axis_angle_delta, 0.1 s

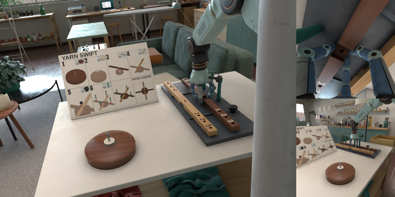R 596 -26 36, -6 -6 -100, -3 100 -6, 29, tips 0 -34 146, 13 10 145, -14 10 144. Base. Camera -224 371 531, 87 -16 -47, -23 -97 -9

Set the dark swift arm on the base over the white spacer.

position: 0.0 0.1 0.9; gripper: 1.1; thumb: 0.0 1.1 -0.3; index: -0.8 -0.8 -0.5; middle: 0.7 -0.6 -0.4
